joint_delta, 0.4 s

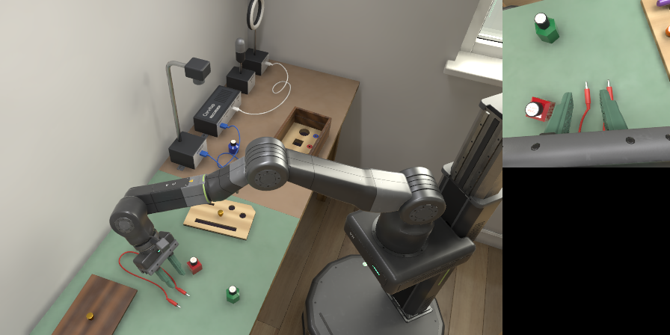R joints 21 77 26 -162 -103 -145, 721 -109 73, -30 44 -85, 83 56 0, 34. Torso joints 450. Base. Camera 756 493 1133, -26 -62 -74, -92 39 0

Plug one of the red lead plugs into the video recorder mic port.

R500503494498495497490 B500500500
